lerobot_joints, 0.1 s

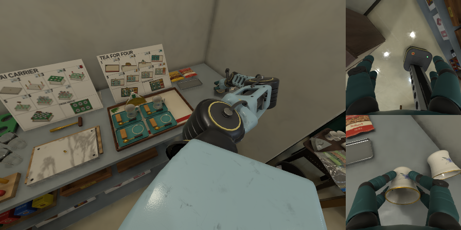R joints 105 122 -130 49 120 -22 67, 70 -892 852, 30 -63 -72, -90 -43 0, 22, tips 19 -21 130, 19 17 128, -19 28 131, -19 -30 130. L joints 58 88 -44 130 -82 101 -35, 346 329 1032, 0 0 -100, 22 -98 0, 112, tips 19 66 131, 19 -66 131, -19 -66 131, -19 66 131. Torso joints 701. Base. Head -67 49. Camera 82 -74 1399, 26 -60 -75, -92 -40 0
{"right_j1.pos": 105.4, "right_j2.pos": 122.2, "right_j3.pos": -130.4, "right_j4.pos": 48.5, "right_j5.pos": 119.8, "right_j6.pos": -21.5, "right_j7.pos": 67.2, "right_grip.pos": 20, "right_thumb_x.pos": 18.6, "right_thumb_y.pos": -20.9, "right_thumb_z.pos": 129.9, "right_index_x.pos": 18.6, "right_index_y.pos": 17.4, "right_index_z.pos": 128.4, "right_middle_x.pos": -18.6, "right_middle_y.pos": 27.5, "right_middle_z.pos": 130.6, "right_ring_x.pos": -18.6, "right_ring_y.pos": -30.3, "right_ring_z.pos": 130.4, "left_j1.pos": 57.6, "left_j2.pos": 88.2, "left_j3.pos": -44.3, "left_j4.pos": 129.8, "left_j5.pos": -82.1, "left_j6.pos": 100.7, "left_j7.pos": -35.2, "left_grip.pos": 100, "left_thumb_x.pos": 18.6, "left_thumb_y.pos": 66.1, "left_thumb_z.pos": 131.0, "left_index_x.pos": 18.6, "left_index_y.pos": -66.1, "left_index_z.pos": 131.0, "left_middle_x.pos": -18.6, "left_middle_y.pos": -66.1, "left_middle_z.pos": 131.0, "left_ring_x.pos": -18.6, "left_ring_y.pos": 66.1, "left_ring_z.pos": 131.0, "t1.pos": 701.1, "forward.pos": 0.0, "left.pos": 0.0, "turn_left.pos": 0.0, "pan.pos": -66.6, "tilt.pos": 48.8}

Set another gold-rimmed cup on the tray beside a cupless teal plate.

{"right_j1.pos": 84.5, "right_j2.pos": 123.5, "right_j3.pos": -119.5, "right_j4.pos": 64.4, "right_j5.pos": 116.8, "right_j6.pos": -23.4, "right_j7.pos": 79.2, "right_grip.pos": 6, "right_thumb_x.pos": 18.6, "right_thumb_y.pos": -11.3, "right_thumb_z.pos": 126.6, "right_index_x.pos": 18.6, "right_index_y.pos": 9.3, "right_index_z.pos": 126.7, "right_middle_x.pos": -18.6, "right_middle_y.pos": 7.2, "right_middle_z.pos": 124.6, "right_ring_x.pos": -18.6, "right_ring_y.pos": -13.7, "right_ring_z.pos": 126.6, "left_j1.pos": 57.6, "left_j2.pos": 88.2, "left_j3.pos": -44.3, "left_j4.pos": 129.7, "left_j5.pos": -82.1, "left_j6.pos": 100.7, "left_j7.pos": -35.3, "left_grip.pos": 100, "left_thumb_x.pos": 18.6, "left_thumb_y.pos": 66.1, "left_thumb_z.pos": 131.0, "left_index_x.pos": 18.6, "left_index_y.pos": -66.1, "left_index_z.pos": 131.0, "left_middle_x.pos": -18.6, "left_middle_y.pos": -66.1, "left_middle_z.pos": 131.0, "left_ring_x.pos": -18.6, "left_ring_y.pos": 66.2, "left_ring_z.pos": 131.0, "t1.pos": 701.1, "forward.pos": 0.1, "left.pos": 0.1, "turn_left.pos": 0.0, "pan.pos": -66.5, "tilt.pos": 48.8}
